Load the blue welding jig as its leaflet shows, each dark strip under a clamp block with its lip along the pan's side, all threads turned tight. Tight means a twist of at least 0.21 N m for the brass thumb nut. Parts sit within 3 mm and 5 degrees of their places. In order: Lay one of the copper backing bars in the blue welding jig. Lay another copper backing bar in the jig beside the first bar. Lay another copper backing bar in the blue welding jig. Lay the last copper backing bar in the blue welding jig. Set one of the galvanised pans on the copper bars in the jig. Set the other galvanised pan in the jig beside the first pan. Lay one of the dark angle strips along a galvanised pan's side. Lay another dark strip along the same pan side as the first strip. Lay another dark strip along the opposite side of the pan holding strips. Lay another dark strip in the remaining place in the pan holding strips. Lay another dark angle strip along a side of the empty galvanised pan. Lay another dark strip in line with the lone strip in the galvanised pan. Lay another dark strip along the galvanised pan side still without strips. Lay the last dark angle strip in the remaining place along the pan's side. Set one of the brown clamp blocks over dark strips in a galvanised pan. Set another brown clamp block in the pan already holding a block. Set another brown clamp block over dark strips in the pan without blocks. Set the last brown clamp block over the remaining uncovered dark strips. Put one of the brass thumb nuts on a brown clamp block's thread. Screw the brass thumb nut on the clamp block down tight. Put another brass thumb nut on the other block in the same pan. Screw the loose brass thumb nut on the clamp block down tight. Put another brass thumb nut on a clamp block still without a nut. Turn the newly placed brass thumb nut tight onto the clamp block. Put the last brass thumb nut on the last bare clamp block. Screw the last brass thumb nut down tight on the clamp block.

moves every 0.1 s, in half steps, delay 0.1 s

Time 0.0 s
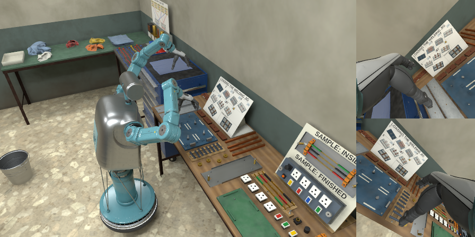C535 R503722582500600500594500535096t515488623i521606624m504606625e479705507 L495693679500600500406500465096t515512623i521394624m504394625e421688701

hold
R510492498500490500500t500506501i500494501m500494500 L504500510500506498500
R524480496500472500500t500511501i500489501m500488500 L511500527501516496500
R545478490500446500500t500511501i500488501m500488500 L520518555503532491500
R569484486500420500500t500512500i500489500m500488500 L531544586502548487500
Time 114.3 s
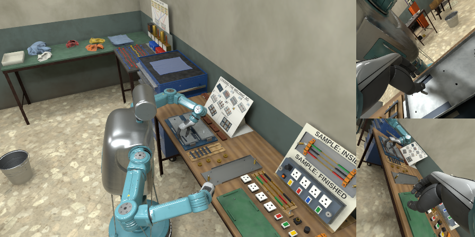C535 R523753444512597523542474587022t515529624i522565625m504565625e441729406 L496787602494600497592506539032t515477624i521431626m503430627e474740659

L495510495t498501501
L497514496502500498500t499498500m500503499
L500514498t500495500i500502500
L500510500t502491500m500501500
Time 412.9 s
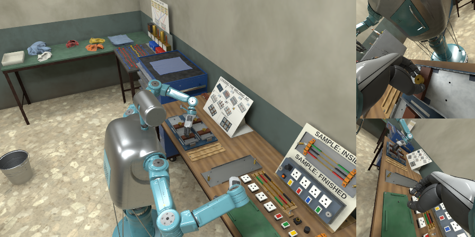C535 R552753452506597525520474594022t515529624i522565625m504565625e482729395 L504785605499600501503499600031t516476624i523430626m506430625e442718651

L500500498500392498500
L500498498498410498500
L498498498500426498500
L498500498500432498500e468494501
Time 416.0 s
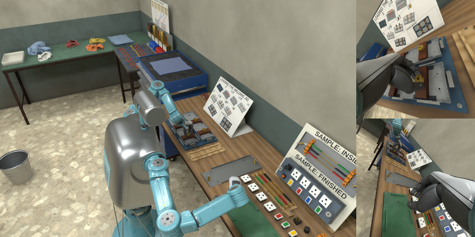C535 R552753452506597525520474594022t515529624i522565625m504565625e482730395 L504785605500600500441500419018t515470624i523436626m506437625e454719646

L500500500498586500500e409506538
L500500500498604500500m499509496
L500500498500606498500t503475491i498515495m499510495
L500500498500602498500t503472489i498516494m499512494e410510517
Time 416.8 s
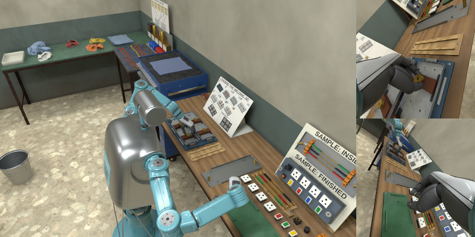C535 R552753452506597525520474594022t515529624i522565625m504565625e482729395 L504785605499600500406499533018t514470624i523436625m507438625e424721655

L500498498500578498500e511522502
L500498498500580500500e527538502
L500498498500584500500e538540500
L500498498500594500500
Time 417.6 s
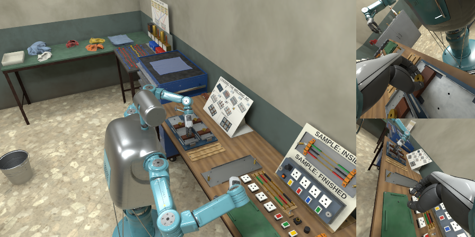C535 R552753452506597525520474595022t515529624i522565625m504565625e482730395 L505785605500600500508500600018t516470624i523436625m506438624e446730651

L496498499502606500500t501471488i498518493m500510495
L496498501502594500500t500469487i497518493m500511495e571488462
L496498501502574500500t498470487i496517494
L496498501502540502500t496470487
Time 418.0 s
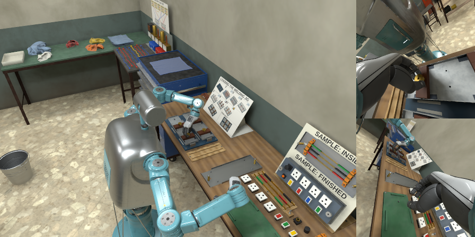C535 R552754452506597525520474595022t515529624i522565625m504565625e482730395 L505785605500600499571501570016t521469624i525437625m505439624e461729643

L494498503502514502500m500509496
hold
Lt493470487i497518493
L496498503502502500500
L496498503502532500500e518488487
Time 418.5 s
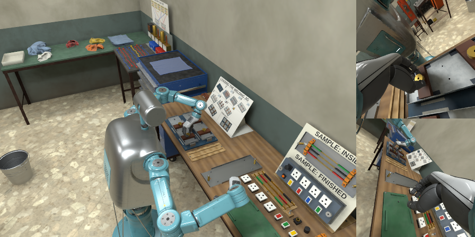C535 R552753452506597525520474595022t515529624i522565625m504565625e482730395 L505785605500600499578501562016t521469624i523436625m504440624e462729643

L498498500502572498500t492470487
L498498500504568499500e534484472
L498498502502536500500t490470487i498519493
hold
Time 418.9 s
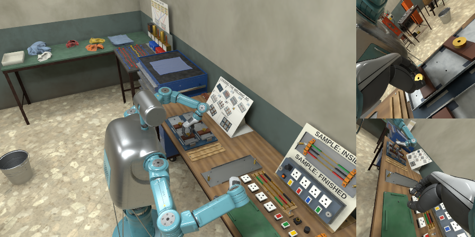C535 R552753452506597525520474595022t515529624i522565625m504565625e482729395 L505785604499600499595501530016t522469624i523435625m504441624e468727638

hold
L496498503504498499500t494473489i498517494m501507497
L496498503504494499500t494488497i499508498m501503499
L498498502502490500500t500501500i499500500m500499500
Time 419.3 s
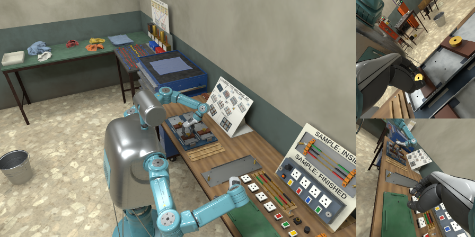C535 R552753452506597525520474594022t515529624i522565625m504565625e482729395 L505785604499600499595501530016t522469624i524435625m504441624e468727638

L497494505502488500500i500499500
L495478507502490500500t500501500i500498500m500498500
L492456514500488500500t499501500i500498500m500498500
L474442537499470504500t500503500i500496500m500497500e456472530
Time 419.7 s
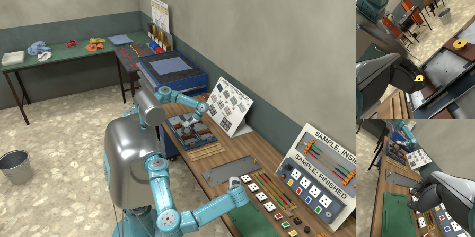C535 R552753452506597525520474594022t515529624i522565625m504565625e482729395 L504782605499600499593501537021t522472624i523434625m504438625e466725640

L456436564497448507500t497509500i500491500m500489500e423470548
L441434583493432509500t495509500m501488500
L436436590491426510500t495506500i500496500m502491500
L432440591490424510500
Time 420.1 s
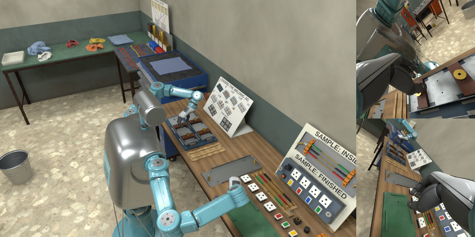C535 R552753452506597525520474594022t515529624i522565625m504565625e482730395 L494769619496600495571507570038t518480624i523425626m505427625e446721651

L433444593488422510500t498501500
L429450595487420506500e380506523
L427458598487420504500e378510511
L429464593486422502500
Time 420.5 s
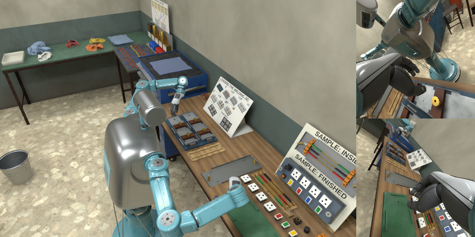C535 R552753452506597525520474594022t515529624i522565625m504565625e482730395 L480757638497598483521517596041t516481624i523425626m506425625e419723655

L434472586488428502500
L452488563492448501500
L472502537494468501500
L489504516498486500500
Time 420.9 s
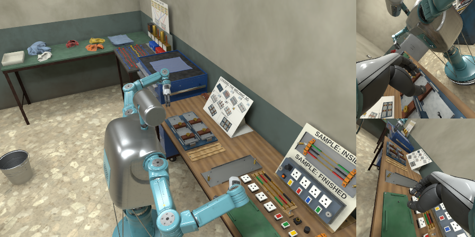C535 R552753452506597525520474594022t515529624i522565625m504565625e482729395 L468753653506597475477525594041t516481624i523425626m506425625e404727654

hold
L500500500
hold
hold
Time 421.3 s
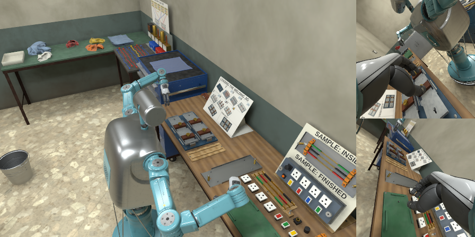C535 R552753452506597525520474594022t515529624i522565625m504565625e482729395 L467753654507597475473526593041t516481624i523425626m506425625e403728654

hold
hold
hold
hold
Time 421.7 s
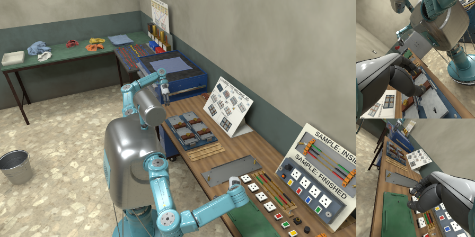C535 R552753452506597525520474594022t515529624i522565625m504565625e482729395 L467753654507597475473526593041t516481624i523425626m506425625e403728654

hold
hold
hold
hold
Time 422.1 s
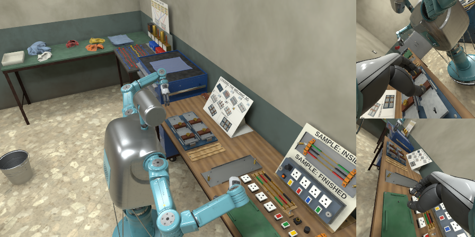C535 R552753452506597525520474594022t515529624i522565625m504565625e482729395 L467753654507597475473526593041t516481624i523425626m506425625e403728654

done
